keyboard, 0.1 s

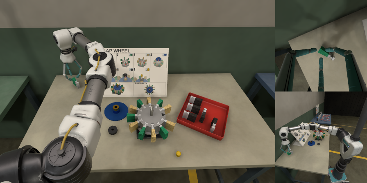R -421 685 848, -10 99 11, 64 15 -75, 37, tips 0 -25 200, 21 12 200, -22 12 199. Base. Camera 752, 1 69 72, 100 -1 0

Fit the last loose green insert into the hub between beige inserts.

> f9
